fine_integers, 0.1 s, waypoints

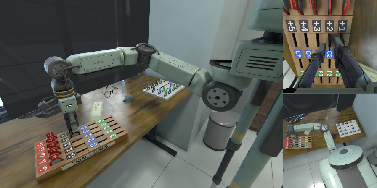R 703 315 83, 0 0 -100, 95 -32 0, 18. Base. Camera 237 523 451, 49 -75 -44, -83 -55 2
70257,31520,8309,-25557,-18267,7,1797,0,0,0

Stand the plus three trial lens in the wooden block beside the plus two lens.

70303,30637,9568,-25525,-18250,88,1800,-45,-22,1
